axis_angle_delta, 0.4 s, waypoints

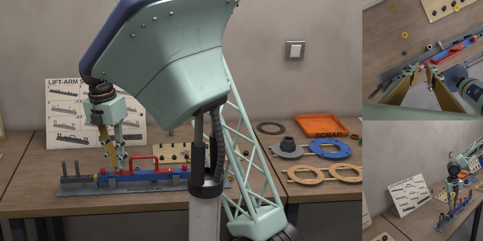R 731 51 107, -5 -11 -99, -88 -47 10, 27. Base. Camera -490 549 869, 77 -48 -42, -53 -85 0

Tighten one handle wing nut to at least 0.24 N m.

position: 0.0 0.0 0.0; rotation: 0.05 0.10 0.99 38.2
base: 0.0 0.0 0.0
